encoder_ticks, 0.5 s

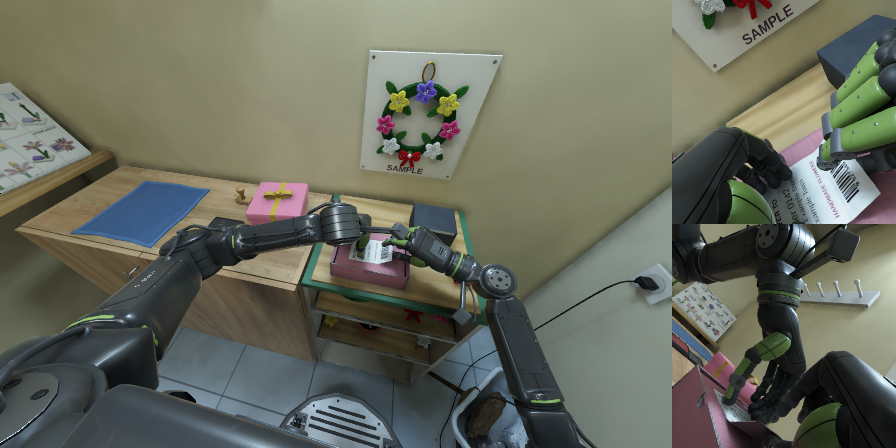R joints 15 20 -15 102 99 -53 -74, 476 -34 902, 38 72 -58, 9 60 80, 10, tips 15 28 124, 15 63 125, 6 43 74, -10 40 66, -21 39 59. L joints 60 27 -68 115 30 -90 76, 483 32 884, 5 -13 -99, -100 0 -6, 40, tips 15 -19 124, 21 -74 125, 4 -74 125, -13 -75 121, -28 -77 109. Torso joints 374. Base. Camera 101 18 1346, 69 16 -71, 22 -97 0
2222,2279,1882,3207,3178,1445,1207,10,15,28,124,15,63,125,6,43,74,-10,40,66,-21,39,59,2729,2356,1273,3353,2389,1023,2909,40,15,-19,124,21,-74,125,4,-74,125,-13,-75,121,-28,-77,109,374,0,0,2048

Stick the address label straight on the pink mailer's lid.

2220,2286,1892,3205,3189,1436,1200,9,15,29,124,16,63,125,6,44,74,-10,40,66,-21,39,59,2728,2356,1273,3352,2391,1024,2908,41,15,-19,124,21,-74,125,3,-76,125,-13,-74,121,-28,-77,109,374,0,0,2048
